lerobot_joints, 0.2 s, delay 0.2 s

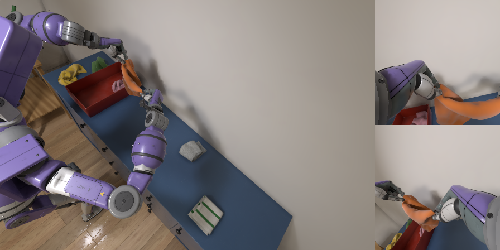R joints 113 71 -77 105 126 -33 32, 542 -150 335, -5 89 -46, 99 9 8, 0, tips 14 41 125, 17 52 126, 6 45 63, -10 43 56. L joints 137 35 -82 105 66 -74 89, 573 15 394, 25 -38 -89, -97 -14 -21, 0, tips 14 -40 124, 17 -53 125, 6 -45 63, -10 -43 55. Torso joints 420. Base. Camera 180 -614 1000, 49 26 -83, 67 -73 16
{"right_j1.pos": 112.6, "right_j2.pos": 70.5, "right_j3.pos": -77.4, "right_j4.pos": 105.2, "right_j5.pos": 125.9, "right_j6.pos": -33.1, "right_j7.pos": 32.3, "right_grip.pos": 0, "right_thumb_x.pos": 14.3, "right_thumb_y.pos": 41.3, "right_thumb_z.pos": 124.9, "right_index_x.pos": 17.5, "right_index_y.pos": 52.3, "right_index_z.pos": 125.9, "right_middle_x.pos": 6.5, "right_middle_y.pos": 44.8, "right_middle_z.pos": 62.7, "right_ring_x.pos": -10.2, "right_ring_y.pos": 42.8, "right_ring_z.pos": 55.8, "left_j1.pos": 136.9, "left_j2.pos": 34.9, "left_j3.pos": -81.7, "left_j4.pos": 105.3, "left_j5.pos": 65.5, "left_j6.pos": -74.4, "left_j7.pos": 89.3, "left_grip.pos": 0, "left_thumb_x.pos": 13.8, "left_thumb_y.pos": -40.4, "left_thumb_z.pos": 123.9, "left_index_x.pos": 16.6, "left_index_y.pos": -53.4, "left_index_z.pos": 125.3, "left_middle_x.pos": 6.4, "left_middle_y.pos": -44.7, "left_middle_z.pos": 62.8, "left_ring_x.pos": -10.0, "left_ring_y.pos": -43.3, "left_ring_z.pos": 55.5, "t1.pos": 419.9, "forward.pos": 0.0, "left.pos": 0.0, "turn_left.pos": 0.0}

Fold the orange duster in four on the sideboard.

{"right_j1.pos": 120.1, "right_j2.pos": 69.0, "right_j3.pos": -76.3, "right_j4.pos": 102.3, "right_j5.pos": 119.4, "right_j6.pos": -42.0, "right_j7.pos": 36.7, "right_grip.pos": 0, "right_thumb_x.pos": 17.3, "right_thumb_y.pos": 63.6, "right_thumb_z.pos": 115.5, "right_index_x.pos": 20.3, "right_index_y.pos": 30.2, "right_index_z.pos": 116.1, "right_middle_x.pos": 6.5, "right_middle_y.pos": 44.6, "right_middle_z.pos": 62.8, "right_ring_x.pos": -10.2, "right_ring_y.pos": 42.0, "right_ring_z.pos": 56.4, "left_j1.pos": 134.2, "left_j2.pos": 38.3, "left_j3.pos": -80.5, "left_j4.pos": 106.1, "left_j5.pos": 68.0, "left_j6.pos": -69.0, "left_j7.pos": 84.6, "left_grip.pos": 0, "left_thumb_x.pos": 16.9, "left_thumb_y.pos": -59.4, "left_thumb_z.pos": 116.3, "left_index_x.pos": 19.3, "left_index_y.pos": -34.5, "left_index_z.pos": 116.7, "left_middle_x.pos": 6.4, "left_middle_y.pos": -44.8, "left_middle_z.pos": 62.8, "left_ring_x.pos": -10.0, "left_ring_y.pos": -43.4, "left_ring_z.pos": 55.4, "t1.pos": 419.8, "forward.pos": 0.0, "left.pos": 0.0, "turn_left.pos": 0.0}
